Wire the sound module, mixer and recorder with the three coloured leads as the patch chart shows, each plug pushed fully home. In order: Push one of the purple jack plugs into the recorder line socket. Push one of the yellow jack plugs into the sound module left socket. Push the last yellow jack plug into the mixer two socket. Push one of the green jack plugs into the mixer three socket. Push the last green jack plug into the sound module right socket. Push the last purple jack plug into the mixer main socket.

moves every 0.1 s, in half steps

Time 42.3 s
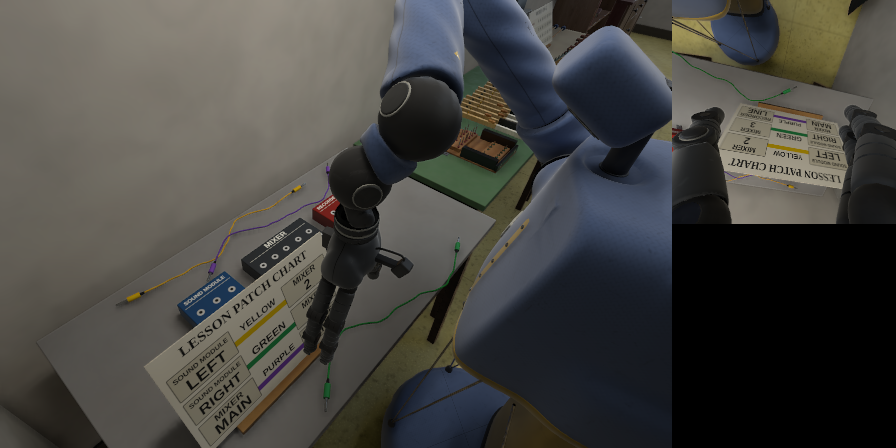C543 R511637344500600500447500415152t500408677i515590678m485590678e545524447

R502498499
R502496499
R502490499e499494503
R502482499e498484501
R501472497e498476501
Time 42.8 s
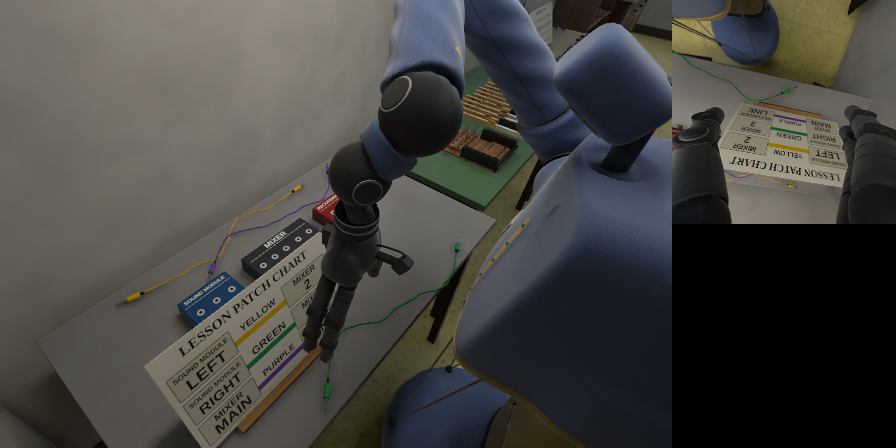C543 R511635344500600500447500415152t500408677i515590678m485590678e545523447

R503466496e498468501
R504460498e498462501
R502452499e499456503
R502446499e502454504
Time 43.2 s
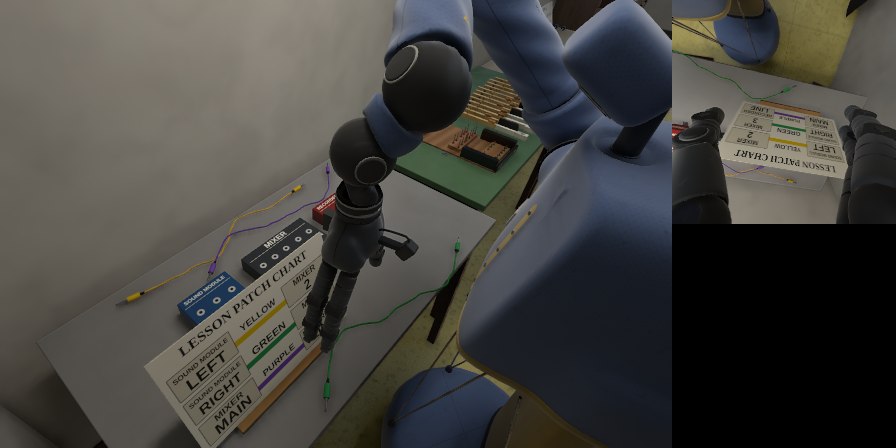C543 R511627344500600500447500415152t500408677i515590678m485590678e546514447

R502446499e504454503
R502452499e501458502
R502458499e498462501
R501458497e498460501
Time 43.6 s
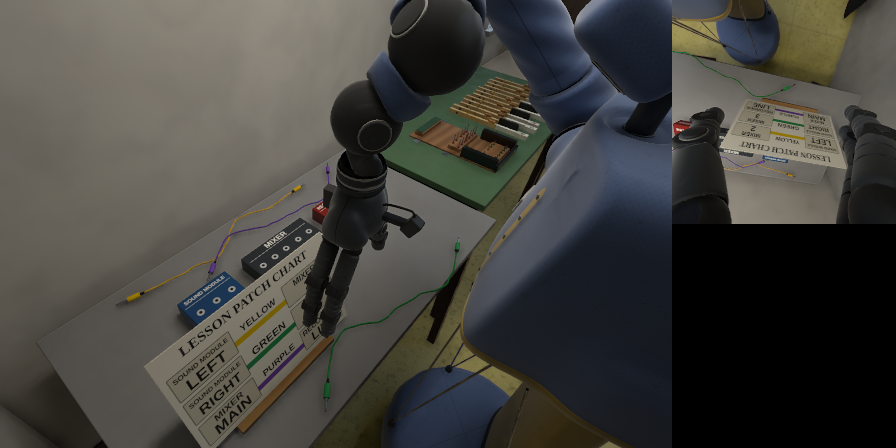C543 R511617344500600500447500415152t500408677i515590678m485590678e546505447

R501456497e498458501
R502456499e499460503
R502456499e499462503
R502458499e499462503
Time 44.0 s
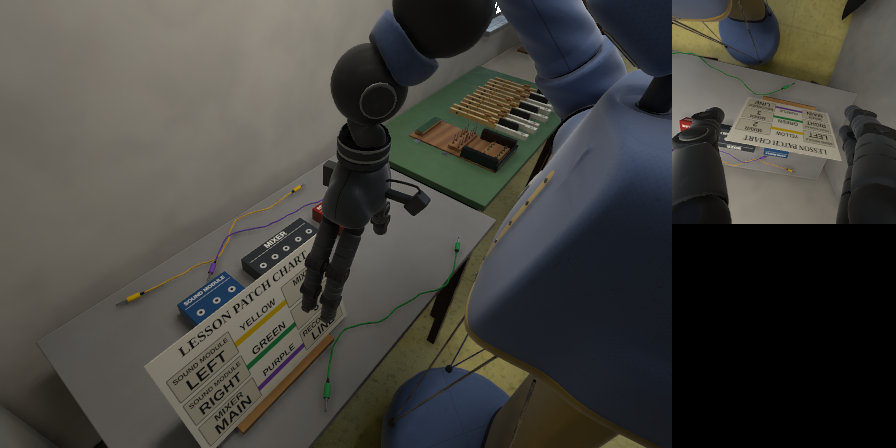C543 R511607344500600500447500415152t500408677i515590678m485590678e546496447

R502460499e498462501
R502460499e496462502
R504460498e496462502
R504456498e498458501
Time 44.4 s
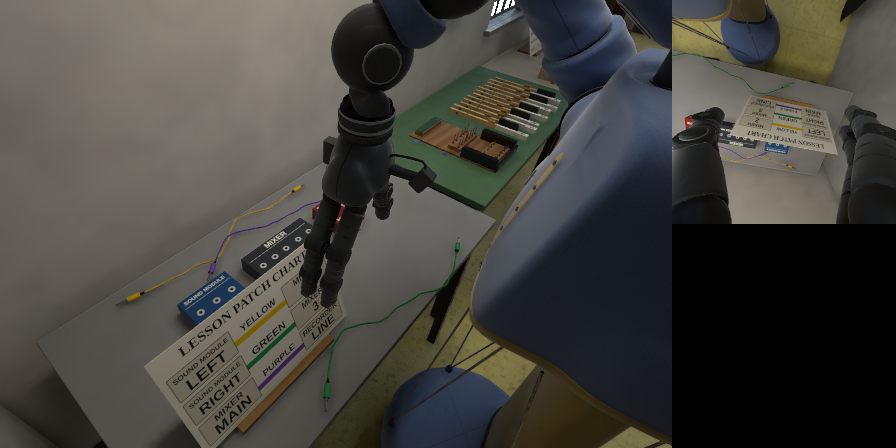C543 R511599344500600500447500415152t500408677i515590678m485590678e546487447

R502456499e498458501
R501454497e498458501
R501454497e499458503
R502452499e501456502
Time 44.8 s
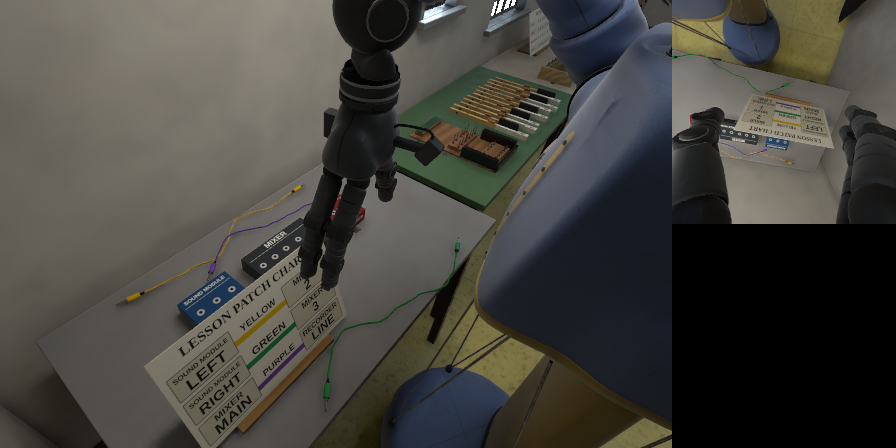C543 R511590344500600500447500415152t500408677i515590678m485590678e546478447

R502456499e499458503
R504458498e496460502
R504454498e498458501
R502456499e499458503
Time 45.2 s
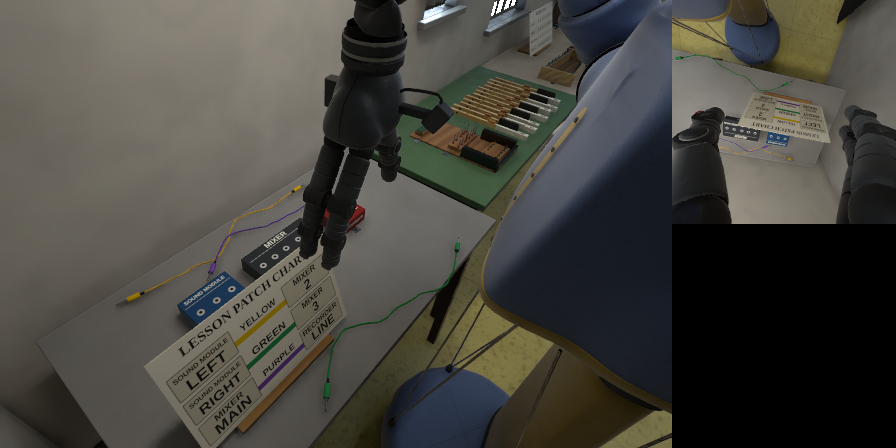C543 R511580344500600500447500415152t500408677i515590678m485590678e546468447

R501456497e499458503
R501456497e498458501
R504454498e499458503
R504456498e499460503
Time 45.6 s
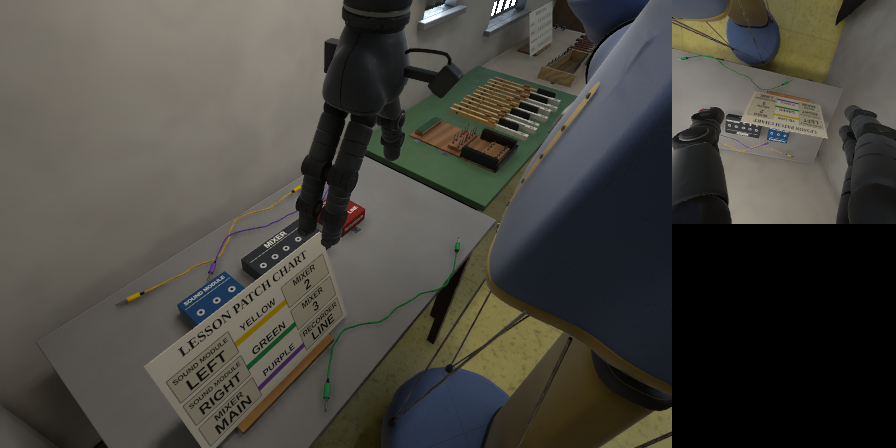C543 R511571344500600500447500415152t500408677i515590678m485590678e546459447

R502458499e496462502
R502460499e496462502
R502464499e496462502
R503470496e494468501
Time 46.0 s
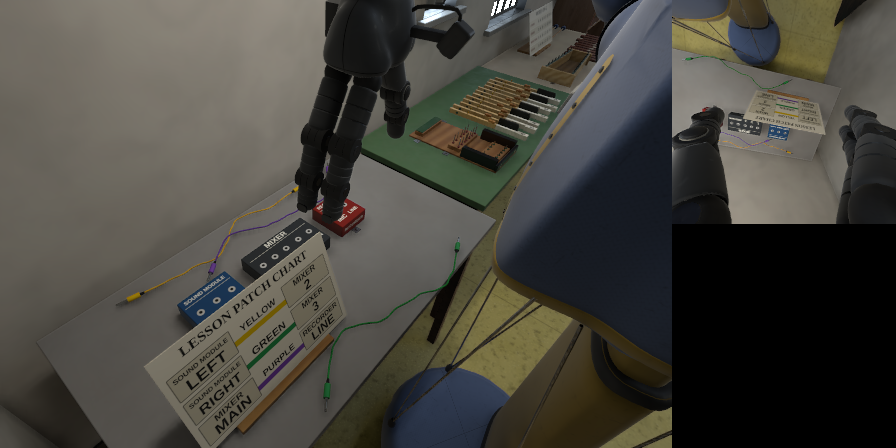C543 R511563344500600500447500415152t500408677i515590678m485590678e546451447

R503478496e494478501
R504486498
R502494499
hold
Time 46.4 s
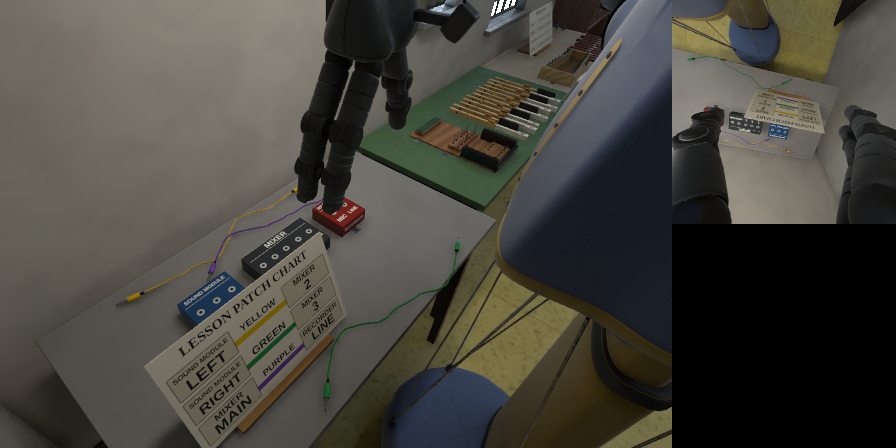C543 R511561344500600500447500415152t500408677i515590678m485590678e545448447

hold
hold
B500502501
B499509503
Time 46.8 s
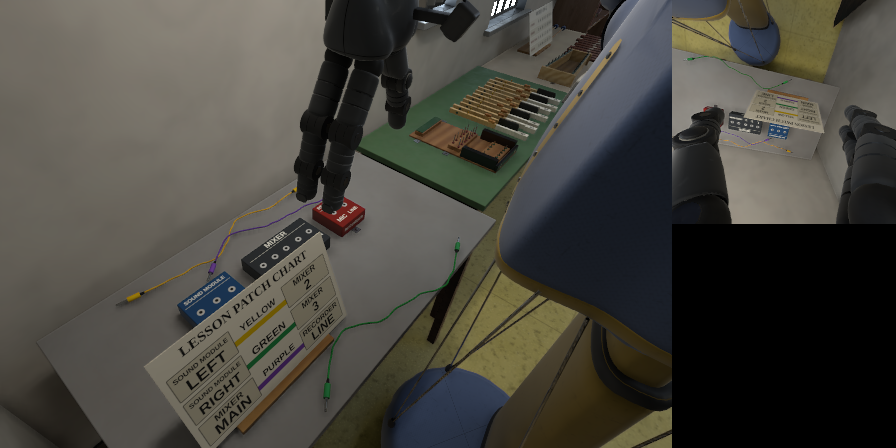C543 R511560344500600500447500415152t500408677i515590678m485590678e545448446

B498520506
B497531510
B496541513
B495549516
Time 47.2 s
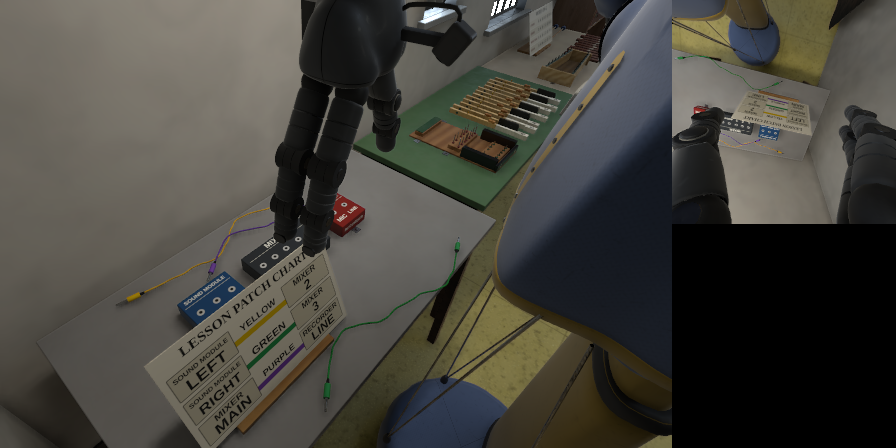C543 R505560327500600500450500414152t500408677i515590678m485590678e537448432

B495555518
B494559519
B494560519
B494557518
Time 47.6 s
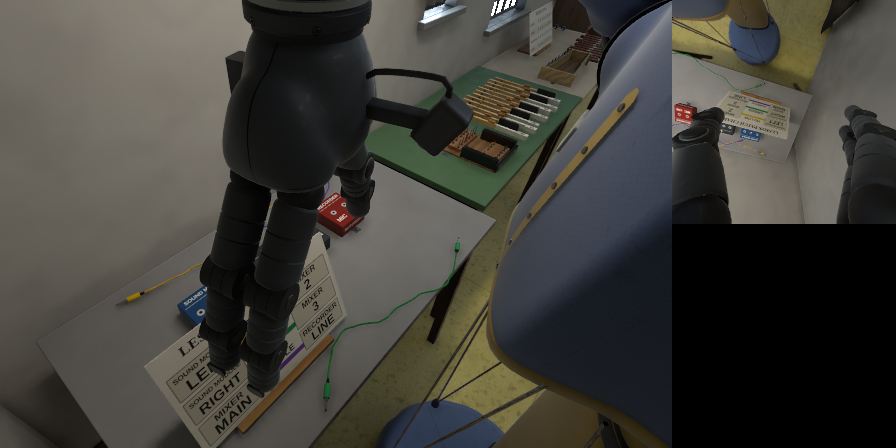C543 R497560297500600500455500411152t500408677i515590678m485590678e524447406

B495553517
B496546515
B497538512
B497527509
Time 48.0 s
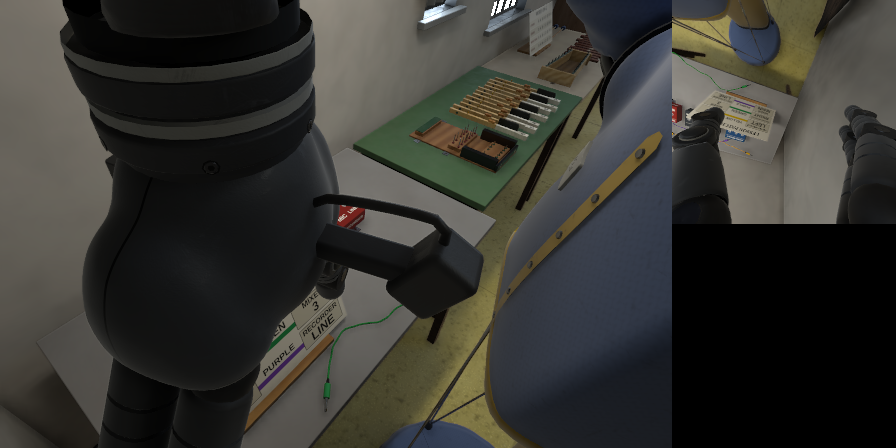C543 R492561275500600501458501409152t500408677i515590678m485590678e514447384

B498515505
hold
hold
hold
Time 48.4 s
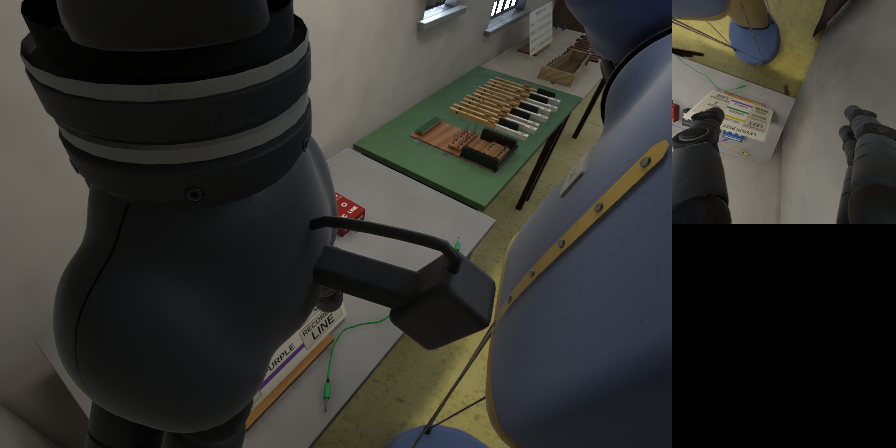C543 R492560274500600500459500409152t500408677i515590678m485590678e512447380

hold
hold
hold
hold
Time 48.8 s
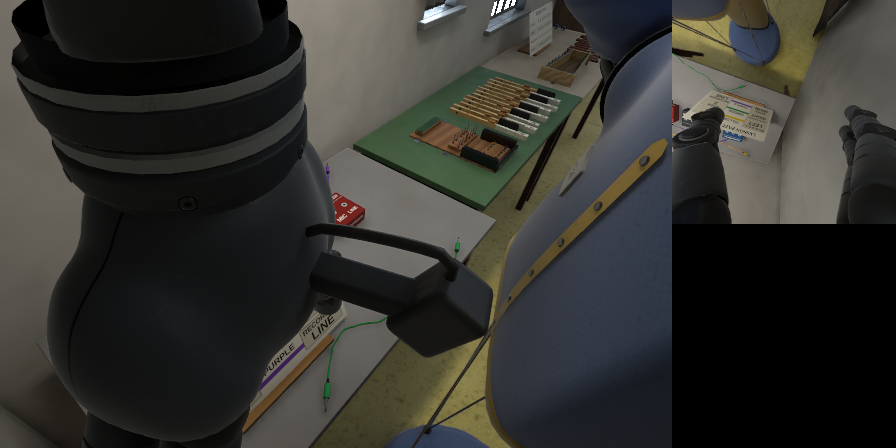C543 R492560273500600500459501409152t500408677i515590678m485590678e512447379

hold
hold
hold
hold
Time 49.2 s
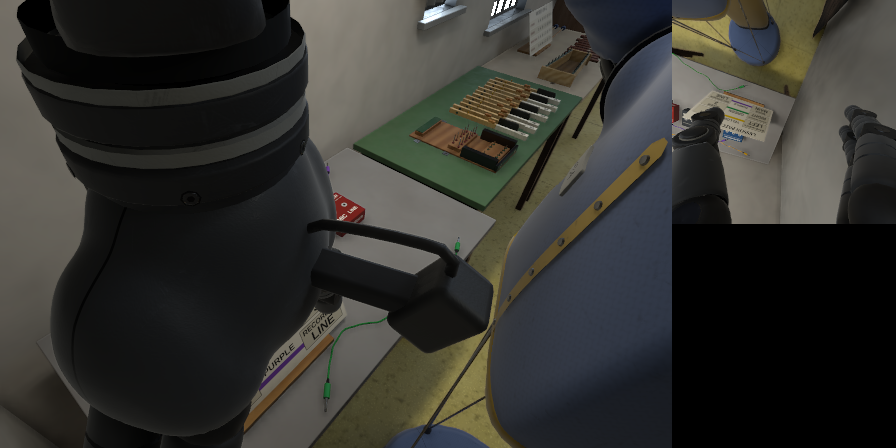C543 R492560273500600500459500409152t500408677i515590678m485590678e512447379

hold
hold
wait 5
R495508510499494498500t500504500i500496500m500496500
R486520526497488497500t500512500i500488500m500488500
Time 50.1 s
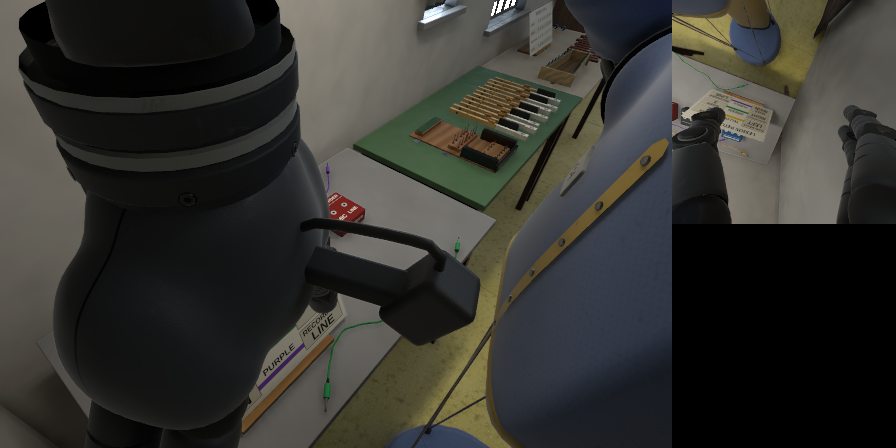C543 R491562274501600500461500408152t500411677i515587679m485587679e512448380

R476540545496482495500t500511500i500489500m500489500
R469560560494478496500t500510499i500490499m500490499
R462576571494472494500t500507499i500490499m500490499e471542568
R459582576494470494500t500506500i500489500m500489500
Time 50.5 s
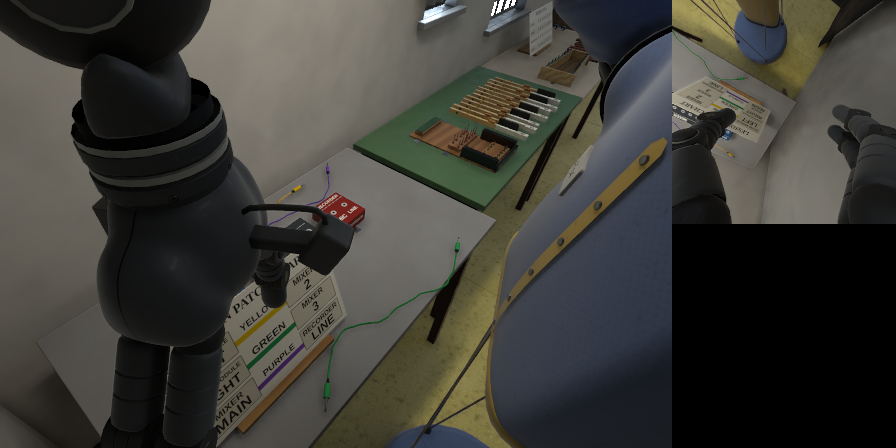C543 R484575288506600496478498402124t500425676i515572678m485572678e506455392

R458584579494470496500t500506500i500488500m500488500
R460584578494470496500t500507500i500488500m500488500
R461582580495470498500t500508500i500488500m500488500e483544559
R460584584496470499500t500508500i500488500m500488500e489540557
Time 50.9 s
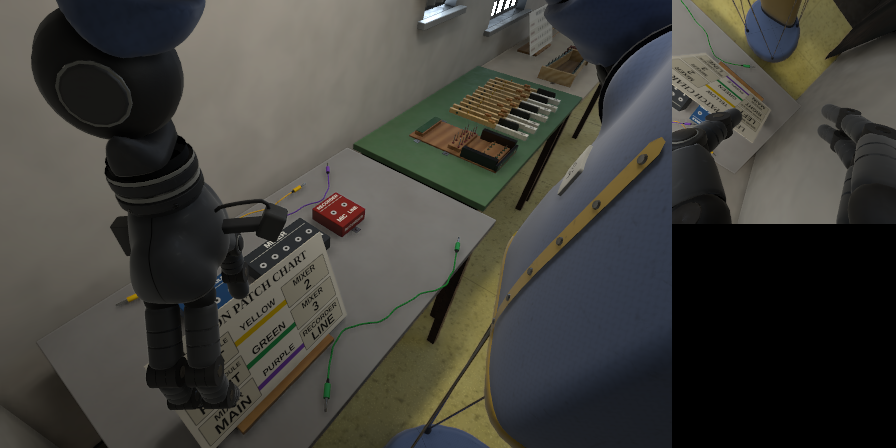C543 R475594306510599494501493400101t500433677i515557678m485557678e501465406

R460580584496470499500t500508500i500488500m500488500e489540559
R459576587494470500500t500509500i500488495m500488495e492540560
R460576589494470502500t500509500i500488489m500488489e495540563
R460576591493472505500t500510500i500487483m500487483e499540562
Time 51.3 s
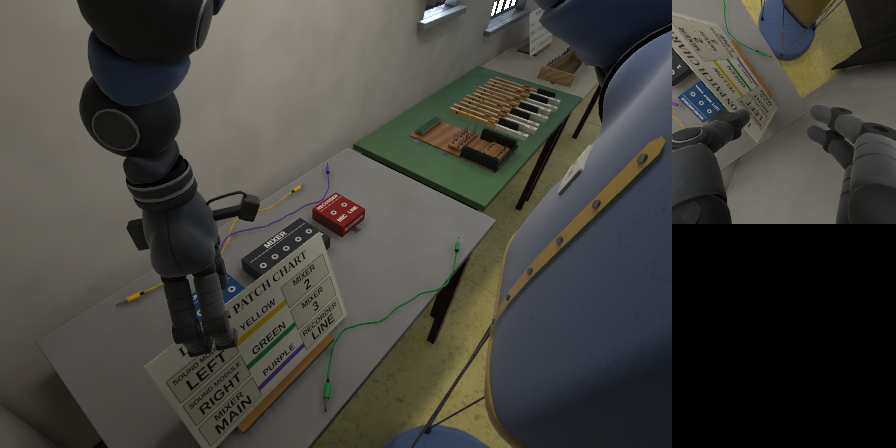C543 R466611325512599491523488403073t500444677i515540670m485540670e500474419

R462576590493472505500t500510499i500489487m500489487e500540559
R462572590493472505500t500512492i500489493m500489493e501540557
R462574588493470505500t500512486i500490498m500490498e501544555
R460574589494470506500t500512484i500495500m500495500e501544551
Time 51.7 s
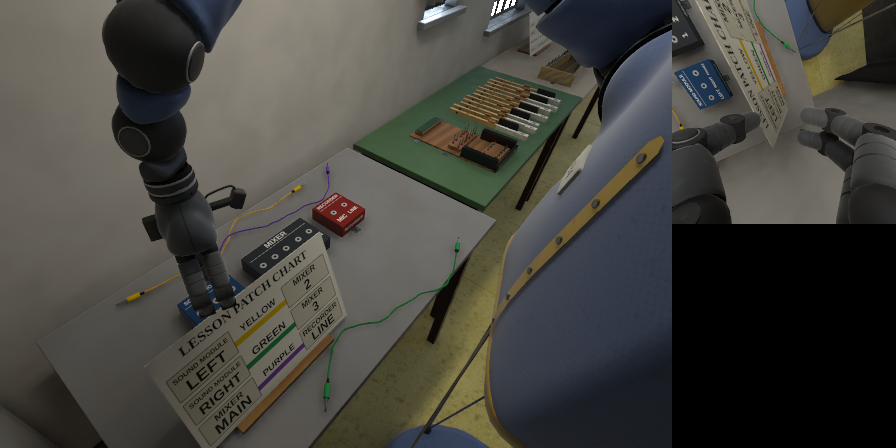C543 R457627345512598488544484412044t500460666i515526660m485526660e500482431

R462578588494470506500t500511489i500496500m500496500e500544547
R462576588494470506500t500508495e500544542
R461578586494470506500t500506499e497548539
R461578586494468506500t500505500e499574556
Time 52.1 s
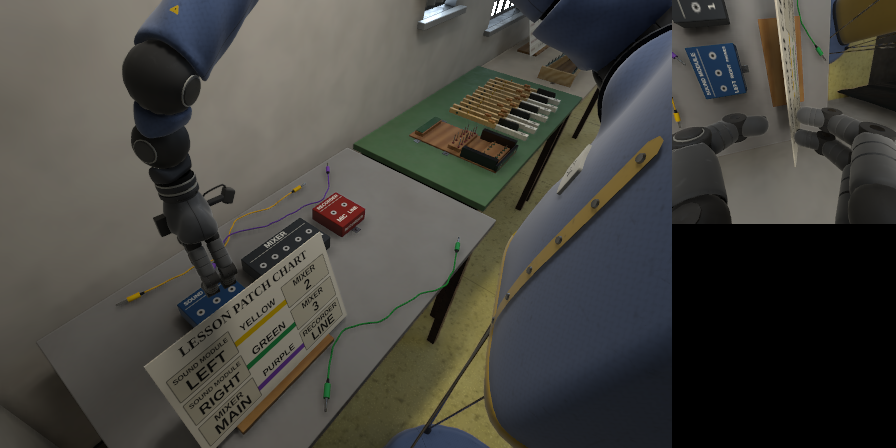C543 R449644364512598485563481425031t500471658i515524660m485524660e500492441

R463576586494468506500t500499500e502598571
R464578589494468506500t500503500e505600568
R462576590496470508500e506596557
R462576588499470509500e508594552
